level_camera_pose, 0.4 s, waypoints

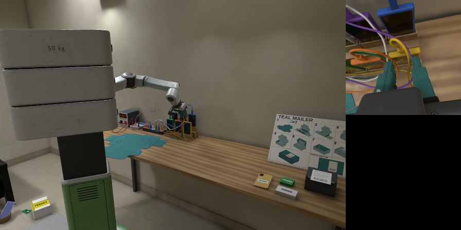R 73 420 1638, 38 77 52, 81 0 -59, 27. Base. Camera 626, -1 25 97, 100 3 0
R518605660538577552581500441027 B500500500

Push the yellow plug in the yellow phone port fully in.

R522614665538577552581500441027
